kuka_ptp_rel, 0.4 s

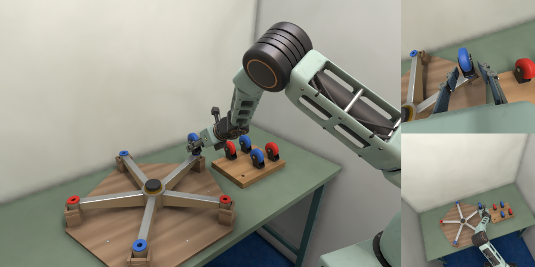R joints -47 55 -40 102 140 28 65, 709 202 133, 73 22 -65, 28 -96 0, 57. Torso joints 354. Base. Camera -143 488 647, 84 -29 -46, -32 -95 1

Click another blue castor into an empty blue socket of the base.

PTP_REL {A1 -4.92, A2 -6.38, A3 -4.60, A4 10.93, A5 3.38, A6 2.19, A7 -4.21}
